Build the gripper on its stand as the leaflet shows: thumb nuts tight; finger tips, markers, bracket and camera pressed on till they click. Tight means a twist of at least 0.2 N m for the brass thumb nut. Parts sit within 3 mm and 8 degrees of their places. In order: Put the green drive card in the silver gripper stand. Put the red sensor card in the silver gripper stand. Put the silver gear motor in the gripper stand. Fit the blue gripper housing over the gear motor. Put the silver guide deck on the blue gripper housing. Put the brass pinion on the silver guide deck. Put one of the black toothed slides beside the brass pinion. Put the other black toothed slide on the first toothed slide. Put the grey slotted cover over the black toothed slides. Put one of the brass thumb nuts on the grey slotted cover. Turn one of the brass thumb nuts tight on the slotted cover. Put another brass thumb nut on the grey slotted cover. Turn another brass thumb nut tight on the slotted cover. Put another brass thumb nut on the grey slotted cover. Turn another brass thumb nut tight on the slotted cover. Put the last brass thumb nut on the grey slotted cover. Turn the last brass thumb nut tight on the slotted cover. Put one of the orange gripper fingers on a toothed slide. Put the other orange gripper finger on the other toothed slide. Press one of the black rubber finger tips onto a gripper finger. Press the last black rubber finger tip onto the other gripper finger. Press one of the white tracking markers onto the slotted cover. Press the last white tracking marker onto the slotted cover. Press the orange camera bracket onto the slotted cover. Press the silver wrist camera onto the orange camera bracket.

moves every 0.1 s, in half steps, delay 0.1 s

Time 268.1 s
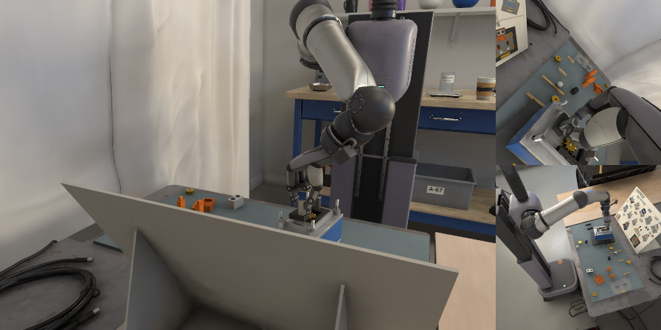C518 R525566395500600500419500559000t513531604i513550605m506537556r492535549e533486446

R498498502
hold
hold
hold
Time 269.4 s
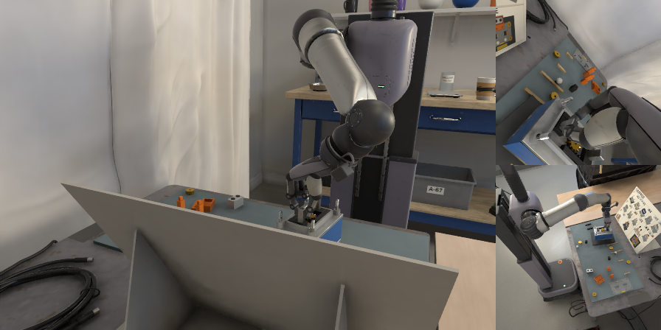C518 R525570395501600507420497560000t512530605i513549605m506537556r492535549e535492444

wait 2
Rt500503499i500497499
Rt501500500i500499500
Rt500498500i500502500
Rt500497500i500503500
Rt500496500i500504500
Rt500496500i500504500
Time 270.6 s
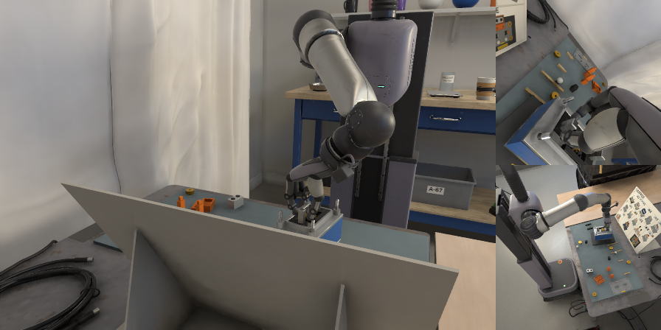C518 R525571395501600506420497560009t512524605i513554605m506537557r492534551e535493444

R502492502m499500502
R502480502m500500502r500500501
R502470502m500500502r500500501
R500468500
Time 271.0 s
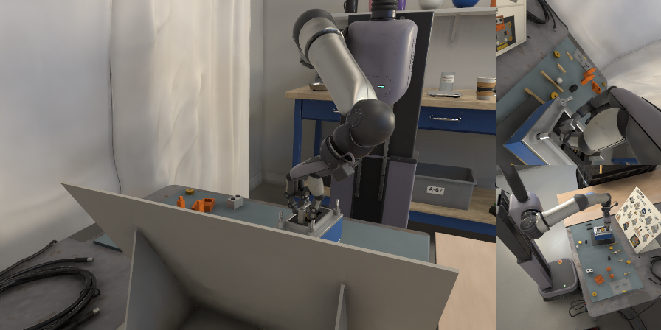C518 R525569395501600507420497560009t512524605i513554605m505537560r492534555e535492444

R502474500
Rm500500501
hold
hold
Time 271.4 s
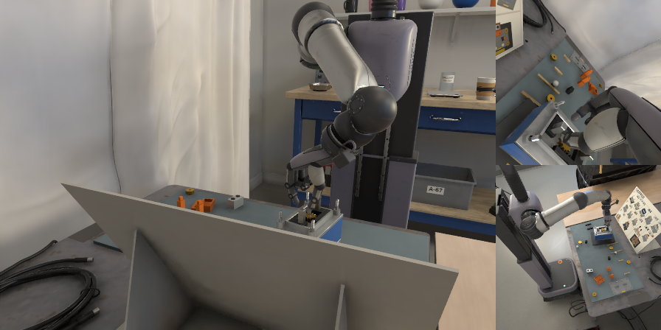C518 R525565395501600506420497560009t512524605i513554605m505537561r492534555e534489445

hold
Rt500499500i500502500
Rt500492502i499511502
Rt500480501i499523501
Rt500471500i500530499
Rt501473497i501525497
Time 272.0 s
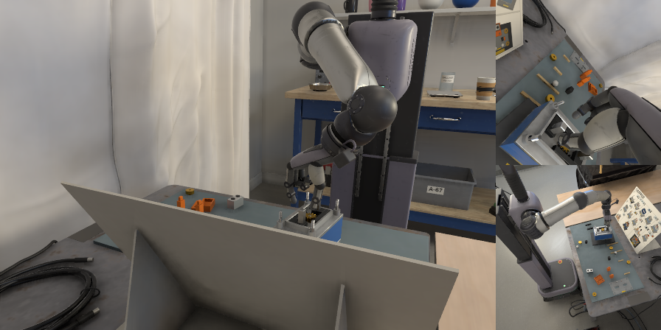C518 R525565395501600506420497560021t512517606i512564607m505537562r492534555e534489445

hold
hold
Rt500496499
R500498502
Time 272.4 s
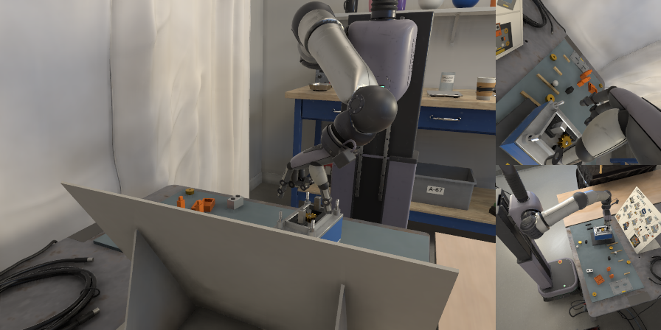C518 R525565395501600506420497560059t513491603i513589604m505537562r492534555e534489445

hold
hold
R500484502
R497468505
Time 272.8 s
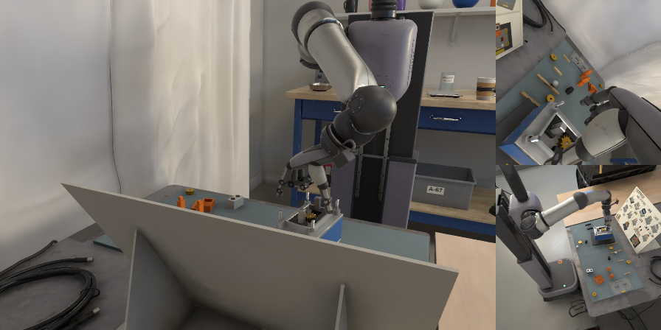C518 R525565395501600506420497560062t513489603i513589604m505537562r492534555e534489445

R483460513500498500500
R464466525
R439490541500496500500e456456528
R417516555498494500500
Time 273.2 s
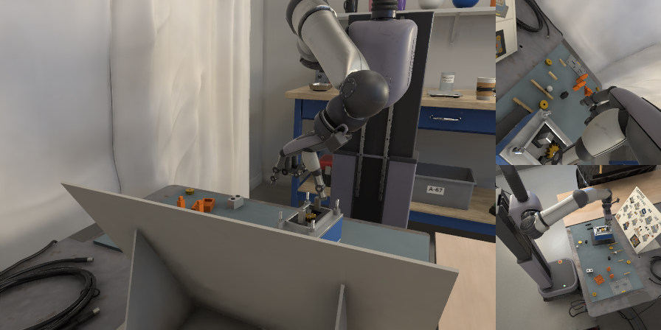C518 R521559398501600506419497559062t513489603i513589604m505537562r492534555e531483447

R405534564498492500500
R400540569498492500500
R400542569498494502500
R400542569498494502500
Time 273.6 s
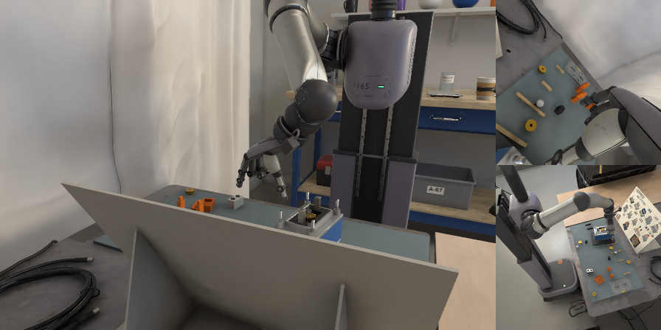C518 R504565409501600505417498555062t513489603i513589604m505537562r492534555e520478453

R400542567498492502500
R400542567498492500500
R400542567498492500500e450506537
R400542567498494500500e454508537
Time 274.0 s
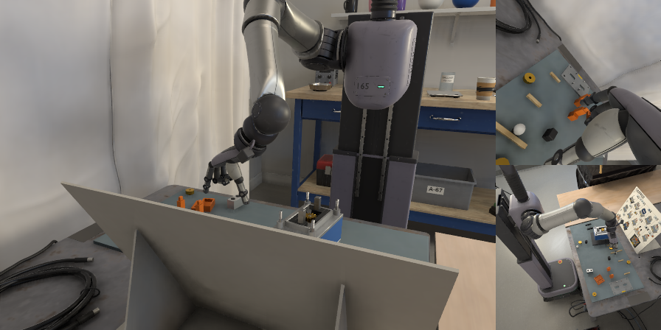C518 R486573420500600504415498552062t513489603i513589604m505537562r492534555e510477460

R400542567498494502500
R400542567498494502500
R400542567500492502500
R400542567498492502500
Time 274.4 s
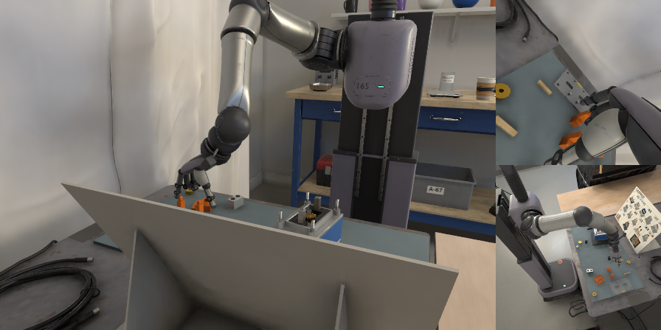C518 R468581432500600503413499548062t513489603i513589604m505537562r492534555e501480467

R400542567498492502500
R400540567498492502500
R408538563
R417534556498494502500
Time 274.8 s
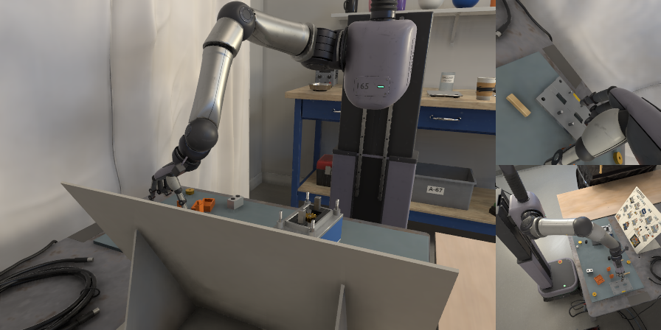C518 R451589444500600502410499544062t513489603i513589604m505537562r492534555e494485474

R436526544
R455516532498496500500
R476508518
R490502508
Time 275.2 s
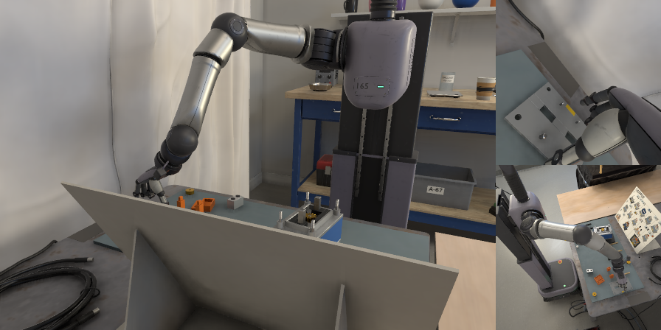C518 R439593451500600501409500542062t513489603i513589604m505537562r492534555e490490479

hold
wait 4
R504498499
hold
hold
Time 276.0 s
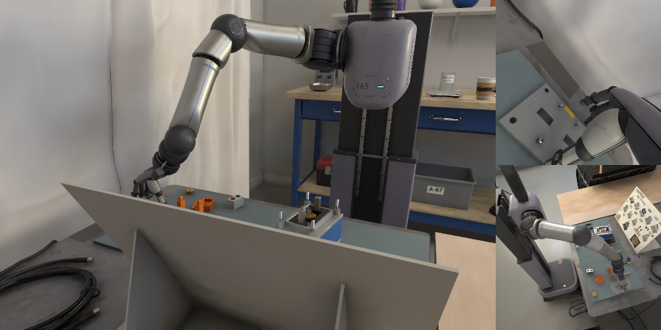C518 R439594452500600500409500542062t513489603i513589604m505537562r492534555e489491480

hold
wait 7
R502514500500500502500
R504530501
R504540501
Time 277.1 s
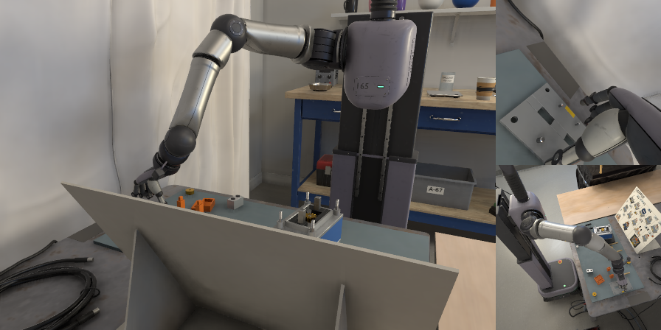C518 R439594452500600500409500542062t513489603i513589604m505537562r492534555e489492480

R502538500
R502524500
hold
hold
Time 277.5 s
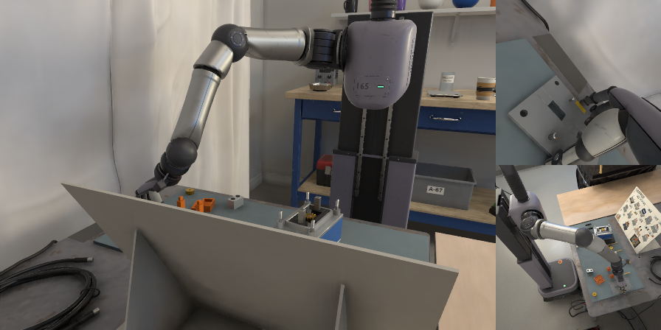C518 R439601452499600500409499542062t513489603i513589604m505537562r492534555e490497478

Rt500508501i500492501
Rt500508502i500492502
Rt500514503i500487503m500499499r500500499
Rt500519503i500483503m500500497r500500497
